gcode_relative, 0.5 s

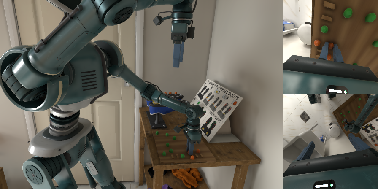R 413 52 487, 0 0 -100, 0 100 0, 110. L 490 227 23, 0 -1 -100, -39 92 -1, 17. Base. Camera 475 -613 583, -26 91 -32, 96 28 2

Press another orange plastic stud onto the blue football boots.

T2 G91 G1 X-8.1 Y39.5 Z52.7 A0.0 B0.0 C0.0 S0.1
